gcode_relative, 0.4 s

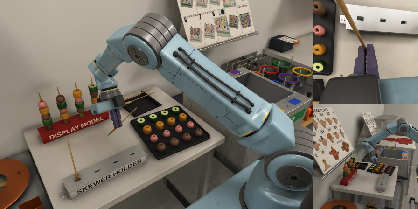R 532 200 119, -53 8 -85, -24 94 23, 2. Base. Camera -94 481 669, 67 -47 -57, -57 -82 0

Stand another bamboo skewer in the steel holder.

G91 G1 X-20.8 Y54.0 Z6.8 A-13.5 B8.6 C-18.6 S0.0
